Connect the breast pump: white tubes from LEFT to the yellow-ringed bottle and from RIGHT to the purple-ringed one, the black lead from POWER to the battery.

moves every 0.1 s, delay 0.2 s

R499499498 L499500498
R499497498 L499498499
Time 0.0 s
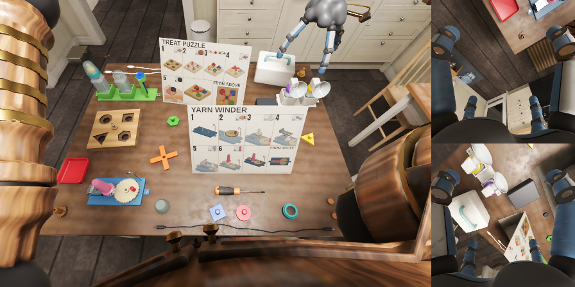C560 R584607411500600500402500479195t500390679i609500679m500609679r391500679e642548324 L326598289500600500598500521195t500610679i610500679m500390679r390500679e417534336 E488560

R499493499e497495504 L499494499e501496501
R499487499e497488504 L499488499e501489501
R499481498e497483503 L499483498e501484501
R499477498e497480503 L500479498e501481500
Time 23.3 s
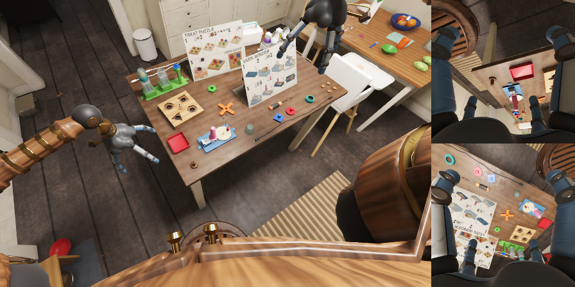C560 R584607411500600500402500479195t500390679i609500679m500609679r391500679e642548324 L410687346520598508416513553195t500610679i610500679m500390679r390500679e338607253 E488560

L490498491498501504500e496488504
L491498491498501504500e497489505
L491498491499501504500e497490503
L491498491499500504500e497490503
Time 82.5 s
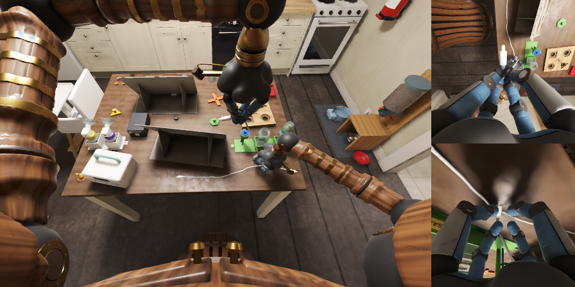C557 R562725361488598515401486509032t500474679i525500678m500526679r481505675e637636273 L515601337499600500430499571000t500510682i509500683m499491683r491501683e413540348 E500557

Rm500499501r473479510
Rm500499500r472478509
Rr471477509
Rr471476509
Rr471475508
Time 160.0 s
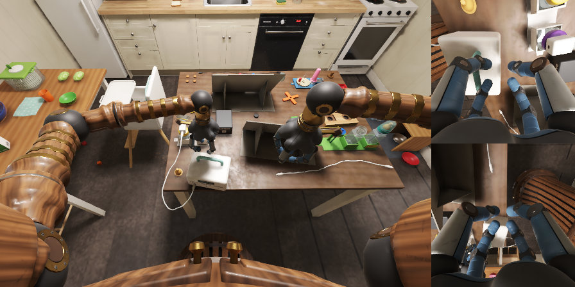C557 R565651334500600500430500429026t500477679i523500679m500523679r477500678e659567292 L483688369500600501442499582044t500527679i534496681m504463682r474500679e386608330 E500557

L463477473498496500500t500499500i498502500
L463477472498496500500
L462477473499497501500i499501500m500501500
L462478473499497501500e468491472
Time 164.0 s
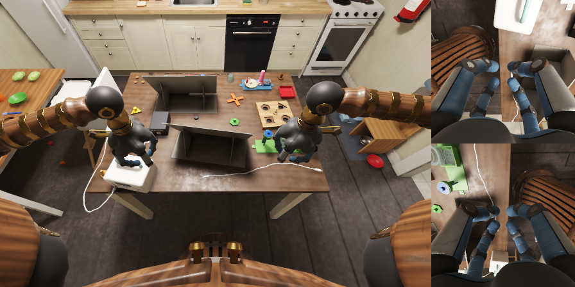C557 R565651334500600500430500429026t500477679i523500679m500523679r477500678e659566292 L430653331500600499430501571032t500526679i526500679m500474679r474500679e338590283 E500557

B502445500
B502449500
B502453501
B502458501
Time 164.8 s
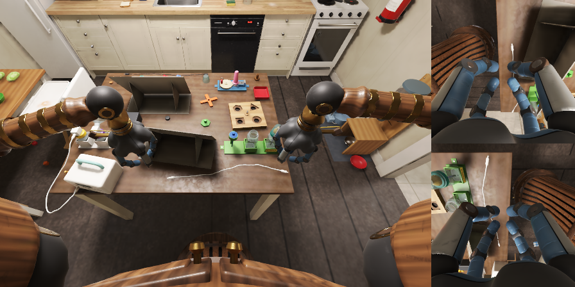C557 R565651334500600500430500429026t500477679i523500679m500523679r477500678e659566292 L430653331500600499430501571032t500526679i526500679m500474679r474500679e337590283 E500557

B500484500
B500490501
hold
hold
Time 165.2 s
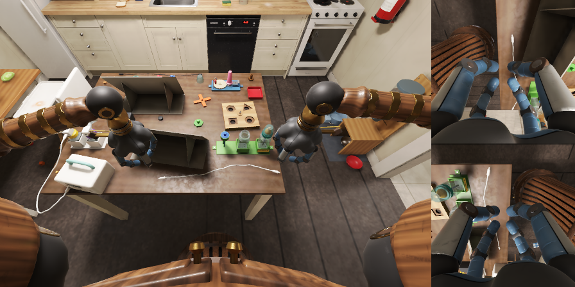C557 R565651334500600500430500429026t500477679i523500679m500523679r477500678e659566292 L430653331500600499430501571032t500526679i526500679m500474679r474500679e337590283 E500557

hold
hold
hold
hold
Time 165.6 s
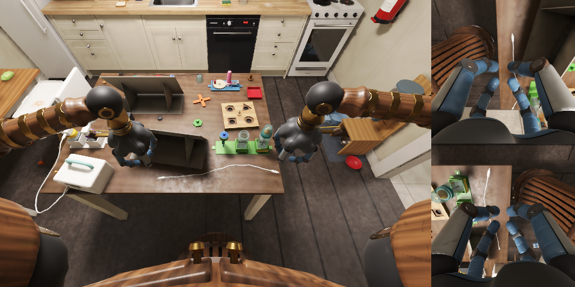C557 R565651334500600500430500429026t500477679i523500679m500523679r477500678e660566292 L430653331501600499430501571032t500526679i526500679m500474679r474500679e338590283 E500557

Ri501500500r499500501
Rt500488504i517500506m500512504r483500506
Rt500460509i560500508m500541508r444500509
Rt500434505i591500496m500568504r410500496
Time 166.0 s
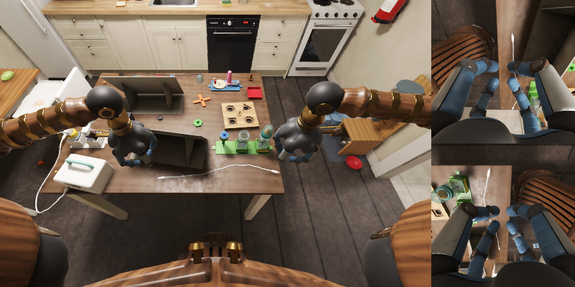C557 R565651334500600500430500429026t500477679i523500679m500523679r477500679e659566292 L430653331501600499430501571032t500526679i526500679m500474679r474500679e338590283 E500557

Rt500435496i591500479m500571495r408500479
Rt500453491m500548492
Ri527500484
Rt500492497i516500489m500508497r484500489
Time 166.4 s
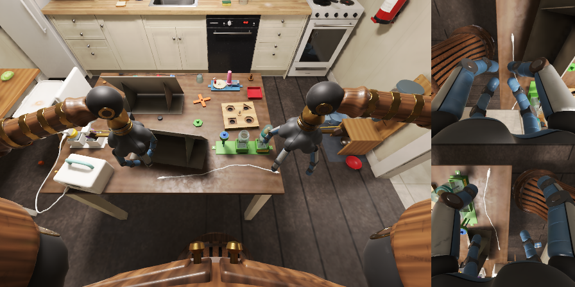C557 R565651334500600500430500429155t500412686i610500680m500586686r391500680e660566292 L430653331501600499430501571032t500526679i526500679m500474679r474500679e338590283 E500557

Ri512500490r488500491
Rt500501500i508500493
R500500499t500506500m500498500 L500500499
R501503500500499500500t500512500m500492500r499500499 L500502499
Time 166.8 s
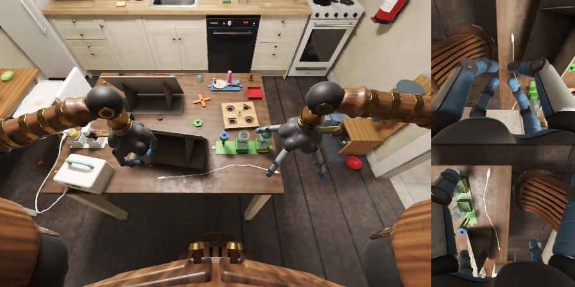C557 R565651334500600500430500429195t500390679i642500661m500609679r357500661e660566292 L430653331501600499430501571032t500526679i526500679m500474679r474500679e338590283 E500557

R502507501500498500500t500512500m500488500 L501506500
R503513502500497500500t500509500m500489500 L501511502500499499500
R504518504500496500500t500506500m500489500 L502516503501498498500
R505523505500494500500t500504500m500489500 L502520503501498498500
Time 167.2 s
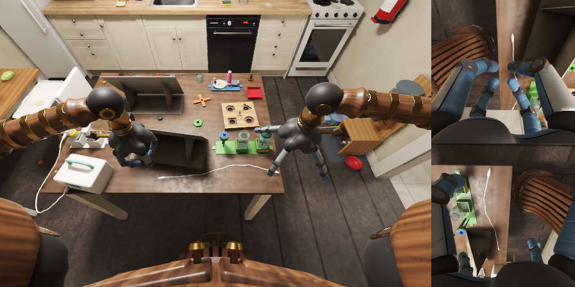C557 R566653335500600500431500428180t500401679i646500657m500601679r355500659e660567292 L430655331501600499430501571032t500526679i526500679m500474679r474500679e338590283 E500557

R506526506500493500500t500505500m500489500 L502523503501498498500
R507527507501494500500t500506500m500489500 L502524504501498498500
R507527506501494500500t500507500m500489500 L502524504501498498500
R507527506501493500500t500508500m500489500 L502524504501497498500
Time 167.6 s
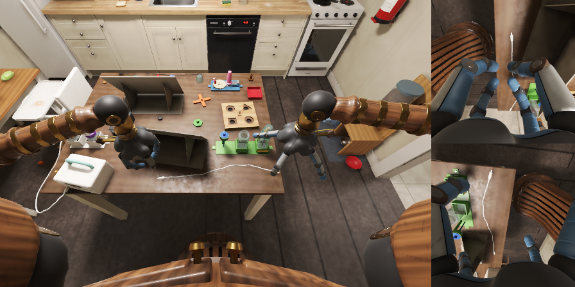C557 R568663337500600499437499422159t500409679i646500657m500587679r356500659e659573292 L431664333503600500428503569032t500526679i526500679m500474679r474500679e339596281 E500557

R507527507501493500500t500508500m500489500 L502524504501497497500
R506527507501493500500t500508500m500489500 L502524504501498497500
R506527506501493500500t500508500m500488500 L502524504501498498500
R506528506500494500500t500508500m500488500 L502524504501498498500
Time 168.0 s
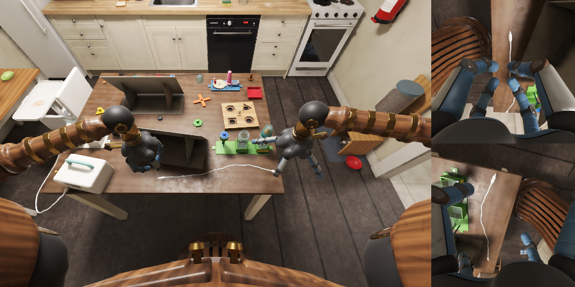C557 R571676341500600500446500416135t500418679i646500657m500573679r356500659e659578291 L432675336507600500425505566032t500526679i526500679m500474679r474500679e340603278 E500557

R507528507500494500500t500508500m500488500e495509506 L502523504501498498500
R507527507501493500500t500510500m500488500 L502523504501498498500
R507526506501493499500t500512500m500487500 L502524504500498498500
R506527506501494500500t500512499m500487495 L502524504501497498500e508518495
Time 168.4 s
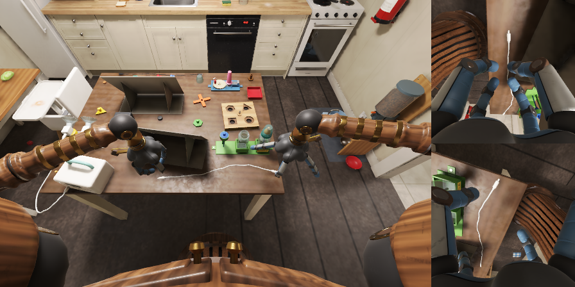C557 R574688345500600499455499411111t500429679i646500657m500559679r356500659e657583292 L433686338510599501423507564032t500526679i526500679m500474679r474500679e342609276 E500557

R506527507501494500500t500513500m500487490 L502524504501497497500
R507527507501493500500t500512500m500489488 L502524504501498497500
R506527507501493500500t500512497m500488489 L502523504501498498500
R506527505500495500500t500513490m500489493 L502524503
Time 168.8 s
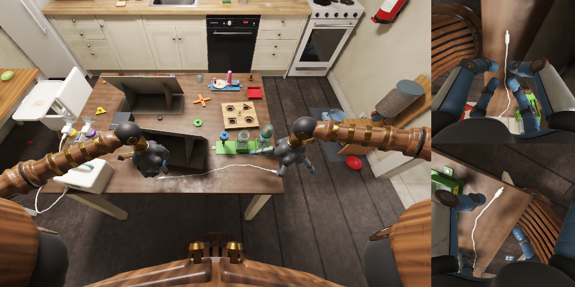C557 R577701348500600500464500407078t500444679i646500657m500542674r356500659e655588294 L435697340514599502421510561032t500526679i526500679m500474679r474500679e345616273 E500557

R505525504500496500500t500511489m500490497 L501523503501498499500
R503522502501497500500t500511488 L501521501
R501518501501498500500t500511493 L501517500500499499500
R501512500t500508496 L500512500
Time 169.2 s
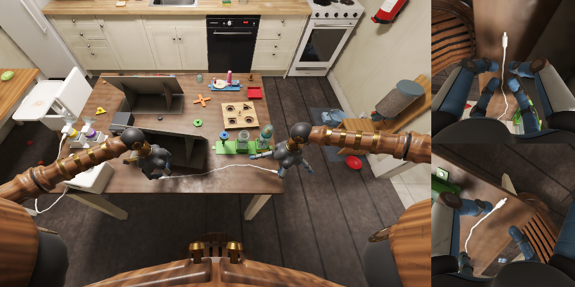C557 R579713351500600499473499404047t500461670i646500657m500528663r356500659e653593296 L435708343516599502420512559032t500526679i526500679m500474679r474500679e348621271 E500557

R500508499t500506499 L500508499
Rt500504500
R500500499t500496501i499500502m500494496r499500499
Rt500501500i501500500m500499500r498500498
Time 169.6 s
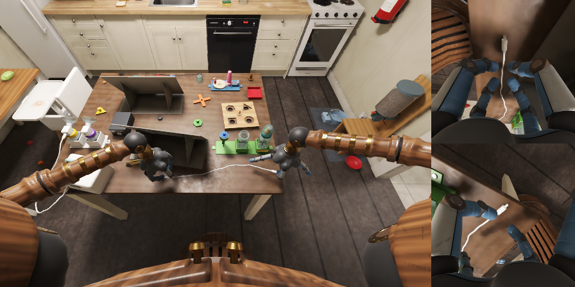C557 R580720351500600499475499403033t500473663i646500657m500525663r356500659e651597296 L436714343517599502420512558032t500526679i526500679m500474679r474500679e349623271 E500557

hold
Rr497500497
L500500499
Rm500501500
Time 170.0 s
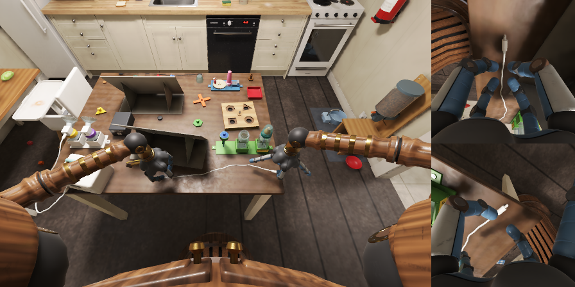C557 R580720352500600500475500403029t500474663i647500657m500523662r356500660e651597296 L436714343517599503420512558032t500526679i526500679m500474679r474500679e349623271 E500557

Rr496500496 L500500499
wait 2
R499504499502500499500
R498509499505501498500
R497516499507502498500
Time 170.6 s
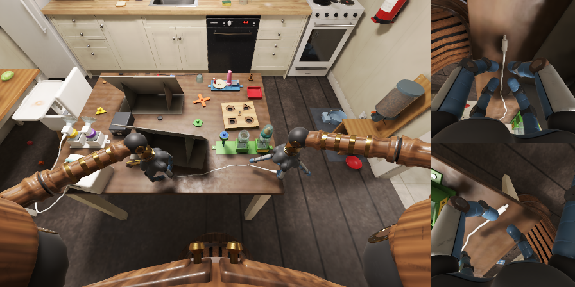C557 R580720352500600500475500403030t500475663i646500658m500524663r357500660e651597296 L436714343517599503420512558032t500526679i526500679m500474679r474500679e349624271 E500557

R496520499509502498500
R496519498507502498500
R497515498505501499500
R499511499
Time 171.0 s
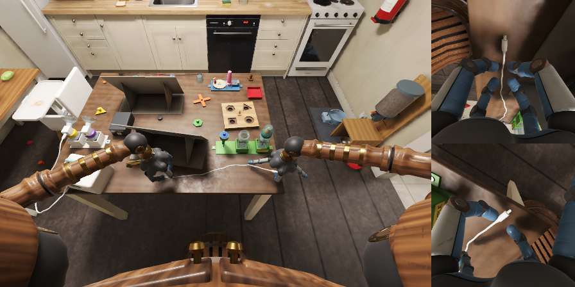C557 R579727352503600509473510404030t500475663i646500658m500525663r357500660e650603293 L436714343517599503420512558032t500526679i526500679m500474679r474500679e349624271 E500557

R500506499
R500502499
hold
hold
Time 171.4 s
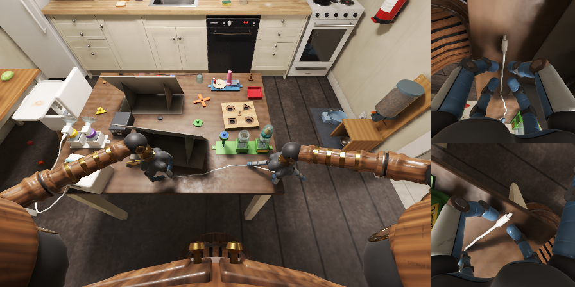C557 R578732352504599513472514405030t500475663i646500658m500525663r357500660e649607292 L436714343517599503420512558032t500526679i526500679m500474679r474500679e349624271 E500557

Rt500503500m500497500r497500498
Rt500505500m500495500
Rt500505500m500495500
Rt500505500m500495500
Rt500505500m500495500
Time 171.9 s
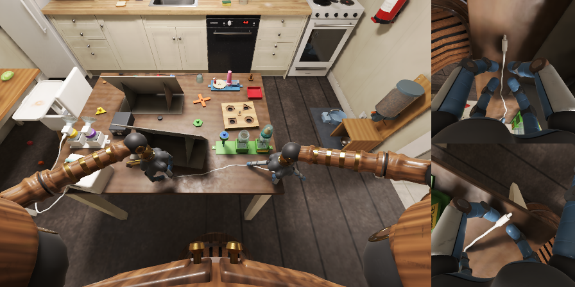C557 R578732352504599513472514405023t500479663i646500658m500521663r355500658e649608292 L436714343517599503420512558032t500526679i526500679m500474679r474500679e349624271 E500557

Rt500505500m500495500
Rt500505500m500494500
Rt500505500m500494500
Rt500505500m500494500
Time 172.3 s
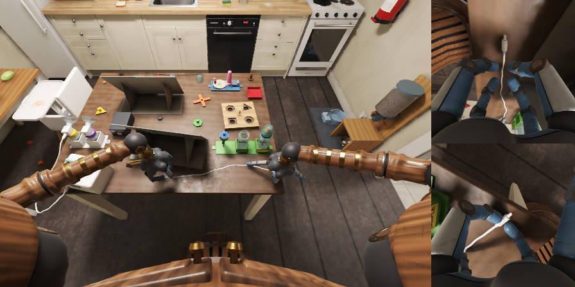C557 R578732352504599513472514405011t500485663i646500658m500516663r354500657e649608292 L436714343517599503420512558032t500526679i526500679m500474679r474500679e349624271 E500557

Rt500501499m500498498
Rt500502497i498500502m500495495r504500503
R500501499t500504496i493500506m500493494r508500506
Ri490500508m500494495r508500506
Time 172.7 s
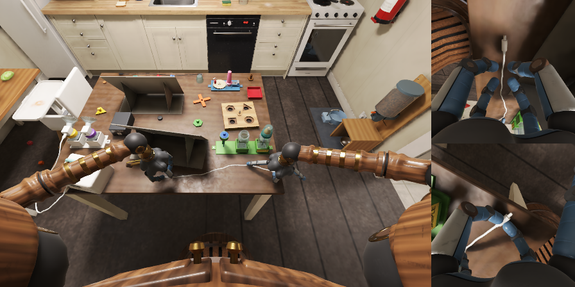C557 R578732352504599513472514405006t500487664i646500658m500513664r354500658e649608292 L436714343517599503420512558032t500526679i526500679m500474679r474500679e349624271 E500557

Ri491500507m500493496r508500506
R500500499i492500506r508500506
R500501499i492500505m500493495r508500505
Ri492500505r508500505
